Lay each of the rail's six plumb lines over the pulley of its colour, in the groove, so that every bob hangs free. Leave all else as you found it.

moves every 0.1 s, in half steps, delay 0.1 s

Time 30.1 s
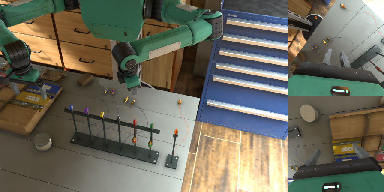C544 R389706463499600500403499523110e338664540 L494695463512595530536524410030e567641497

L495580572505436469500
L495580563503444470500e486516489
L494578556504450471500e483518488
L496568546502460477500e485526487
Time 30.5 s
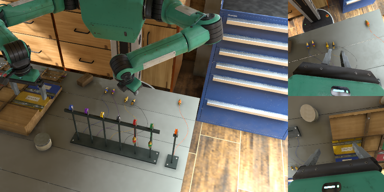C544 R389707463499600500403499523110e338664540 L493713478517590540578513438030e566645495

L498556537500470482500e490530489
L498534523499480489500e494524492
L499520516501490493500e493512495
Le494506496
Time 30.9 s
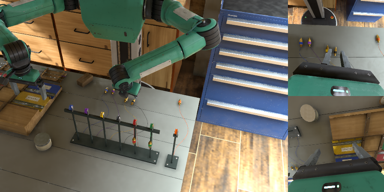C544 R389707463499600500403499523110e338664540 L492725486520587545591501459030e564649494

hold
L500498500
hold
hold
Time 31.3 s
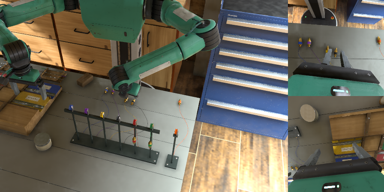C544 R389707463499600500403499523110e338664540 L492726487520586546592500460030e564650493

hold
hold
hold
hold
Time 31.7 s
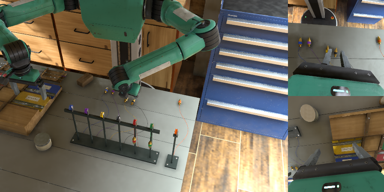C544 R389707463499600500403499523110e338664540 L492726487520586546592500460030e564650493

hold
hold
hold
hold
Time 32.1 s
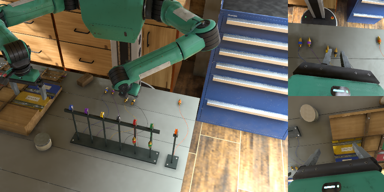C544 R389707463499600500403499523110e338664540 L492726487520586546592500460030e564650493

hold
hold
L504514509498498501500
L510530515
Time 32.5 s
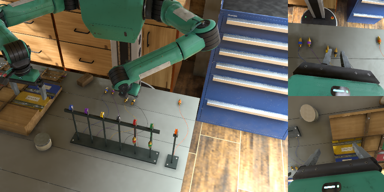C544 R389707463499600500403499523110e338664540 L492726487520586546592500460030e564650493

L511542513
L504544507
L502532504
L499518503500498500500
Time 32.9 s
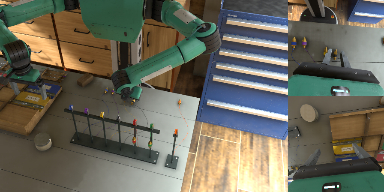C544 R389706463499600500403499523110e338664540 L493734489520587546592500461030e565654493

L501506502
hold
L501498502
L499498503500500500470
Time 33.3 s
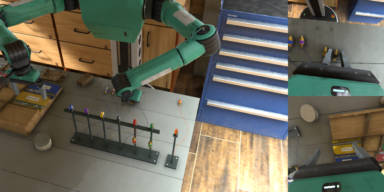C544 R389707463499600500403499523110e338664540 L493737489519587546592500461030e565655493

hold
hold
L501498502
hold
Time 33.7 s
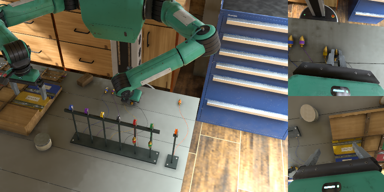C544 R389707463499600500403499523110e338664540 L493737489519587546592500461012e565655493

hold
L501480497501506502500
L502460490501514506500
L505434484503526514500
L511416481503538523500e520470514
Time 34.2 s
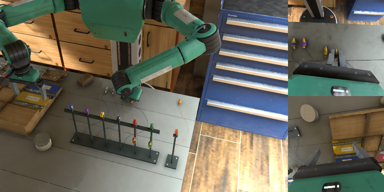C544 R389707463499600500403499523110e338664540 L494731487520587545589503455012e565654493

L519404480501556533500
L525402479497570539500
L527412478493576541500
L524420477489580541500
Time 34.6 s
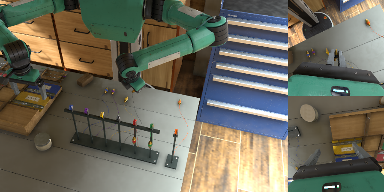C544 R389707463499600500403499523110e338664540 L498712482515592537559521422012e573648498

L519426475487584537500e536488524
L513430471485586532500e528488520
L504432467483588528500e515490513
L498436463483588524500e505494506
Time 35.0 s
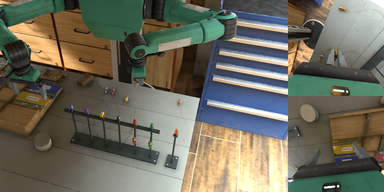C544 R389706463499600500403499523110e338664540 L501697476507598519496520402012e582645504

L491436453483590520500e495494498
L485436443481590516500e486490494
L478438433479590512500e473488486
L474442428479590508500e467490483
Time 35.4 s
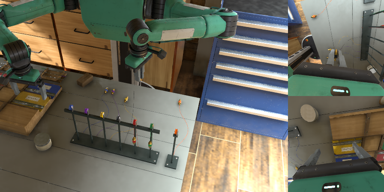C544 R389707463499600500403499523110e338664540 L499683465501600503435503424012e582644504

L468444420478590504500e458488478
L465446410476590501500
L462450400476584496500
L460458395477576494500
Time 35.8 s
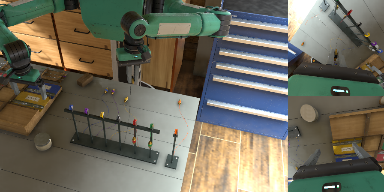C544 R389707463499600500403499523110e338664540 L492672447496599488402493479012e574641500

L461468394479562494500
L465478401484546495500
L471486418487532495500
L476492438489520496500
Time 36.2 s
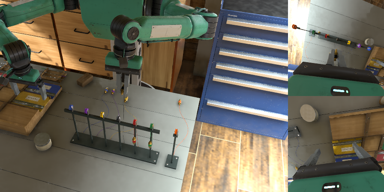C544 R389707463499600500403499523110e338664540 L485666426493597479402498521012e560639495

L488494461495512498500
L493496481497506499500
L497498495
hold
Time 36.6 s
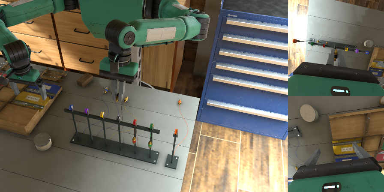C544 R389707463499600500403499523110e338664540 L482665418492597476404500529012e552639492

hold
L501498502
hold
hold
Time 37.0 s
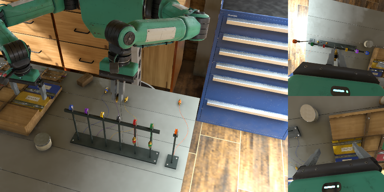C544 R389707463499600500403499523110e338664540 L482665418492597476404500529012e552639492

hold
hold
hold
hold
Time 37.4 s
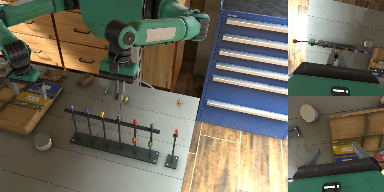C544 R389707463499600500403499523110e338664540 L482665418492597476404500529012e551639492

hold
hold
hold
hold
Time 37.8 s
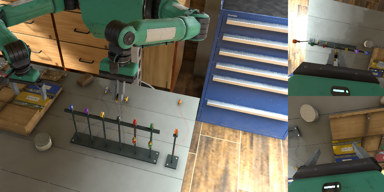C544 R389707463499600500403499523110e338664540 L482665418492597476404500529012e551639492

hold
hold
hold
hold
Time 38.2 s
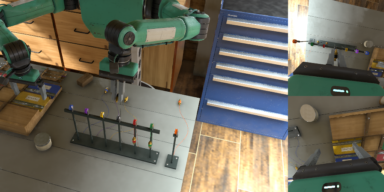C544 R389707463499600500403499523110e338664540 L482665418492597476404500529012e551639492

hold
hold
hold
hold
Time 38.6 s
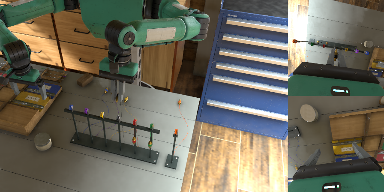C544 R389707463499600500403499523110e338664540 L482665418492597476404500529012e551639492

hold
hold
hold
hold
L497500488
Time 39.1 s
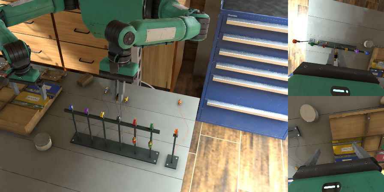C544 R389707463499600500403499523110e338664540 L482665418492597476404500529012e551639492

L492502475
L489506468
L487510464
L487526460496500500500
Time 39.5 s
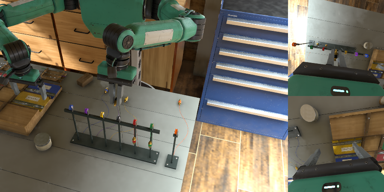C544 R389707463499600500403499523110e338664540 L480666413492597476404500529012e547640491

L485544456
L488568461500500500500
L493588472504500498500
L498604487510500497500
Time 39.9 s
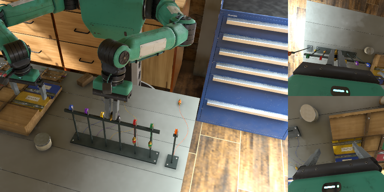C544 R389707463499600500403499523110e338664540 L477675404492597475404500529012e538644489

L503606501513500496500
L504600518520500495500
L507584528523500493500
L510566529523500493500
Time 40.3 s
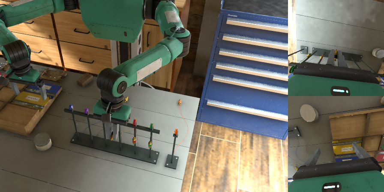C544 R389707463499600500403499523110e338664540 L477697403495599485404500529012e535655486

L508548525520500495500
L505532520512500497500
L503516512505498497500
L504504507
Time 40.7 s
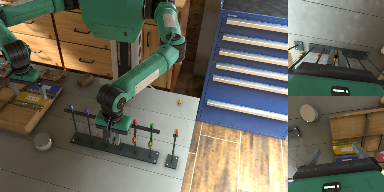C544 R389707463499600500403499523110e338664540 L478709407499600499404500529012e532660485

L502500504502500499500
L502498504
hold
hold
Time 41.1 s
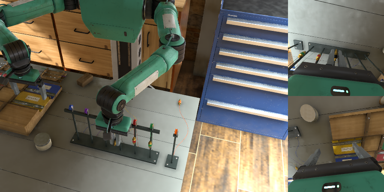C544 R389707463499600500403499523110e338664540 L479710408500600500404500528012e531661485

hold
hold
hold
hold
